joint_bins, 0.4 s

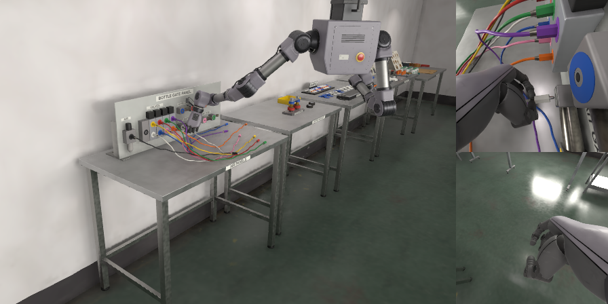R joints -23 5 136 -26 -110 138, 268 -391 217, 53 -9 -84, -64 -69 -33, 12, tips 15 28 108, 23 65 109, 5 43 74, -11 40 66, -27 38 60. L joints 7 46 52 27 -69 141, 328 754 70, 47 10 -88, 82 -43 39, 0, tips 15 -36 109, 21 -53 110, 5 -44 67, -12 -42 59, -27 -39 54. Torso joints 643. Base. Camera -1803 998 764, 91 -21 -36, -21 -98 2

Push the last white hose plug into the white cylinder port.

129 127 128 127 128 127 30 128 128 128 128 128 128 128 128 128 128 128 128 128 128 128 133 129 124 128 127 125 1 128 128 128 129 128 128 128 128 126 128 128 126 128 127 126 128 128 128 128
